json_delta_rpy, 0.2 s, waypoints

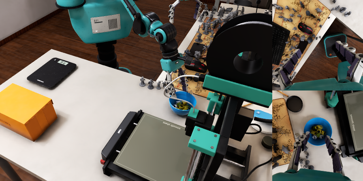R 757 170 99, 36 18 -92, 35 -94 -4, 57. L 472 311 269, 0 0 -100, 0 -100 0, 116. Camera 1365 -226 759, -69 23 -68, 32 95 0

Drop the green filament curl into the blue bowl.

{"right": {"position": {"x": -25.4, "y": -12.5, "z": 40.0}, "rotation": {"roll": -0.3, "pitch": 0.5, "yaw": 0.0}, "grip": 0.83}, "left": {"position": {"x": -0.6, "y": 0.2, "z": 0.1}, "rotation": {"roll": 0.1, "pitch": -0.1, "yaw": 0.0}}}
